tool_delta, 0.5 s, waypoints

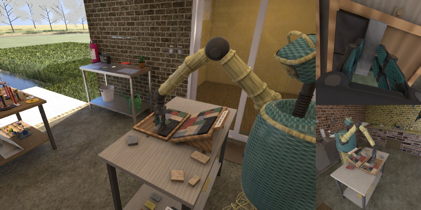R 7 680 1101, 0 100 0, -85 0 53, 32. Base. Camera 756, -1 43 90, 100 1 0

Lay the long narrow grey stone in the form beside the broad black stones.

R498499515500500500490 B500500500
